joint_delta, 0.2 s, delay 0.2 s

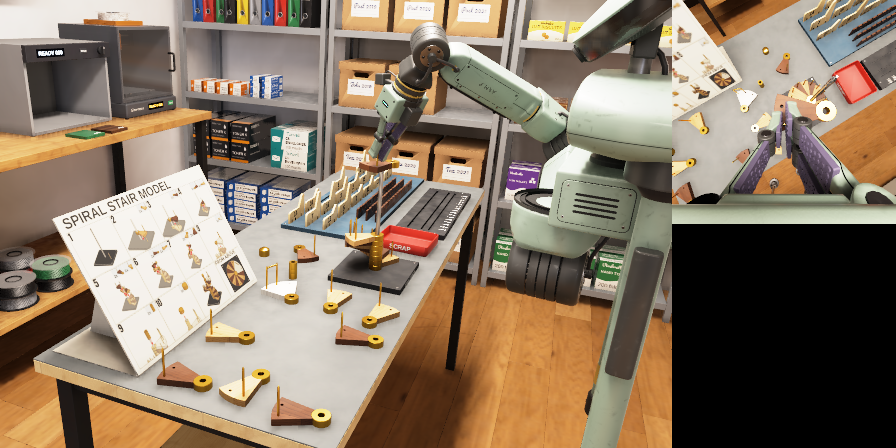R joints 90 108 -49 116 -80 101 57, 618 -198 338, 45 -20 -87, -41 -91 -1, 3. Torso joints 607. Base. Camera 130 910 604, 44 -83 -34, -88 -48 4

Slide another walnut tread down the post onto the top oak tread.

R508487508438491504385497 B500500500
